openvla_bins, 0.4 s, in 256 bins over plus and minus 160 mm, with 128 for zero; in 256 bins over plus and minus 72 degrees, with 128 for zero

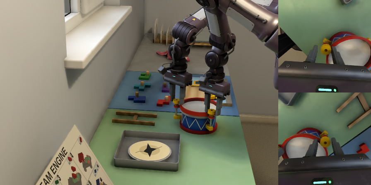R 155 29 1676, -1 93 36, -69 -27 67, 39. L 283 69 1580, -1 93 36, -71 -26 66, 39. Base. Camera 745, 1 -93 -36

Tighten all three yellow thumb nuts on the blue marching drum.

128 128 128 129 58 100 90 128 128 128 129 50 98 91 128 128 128
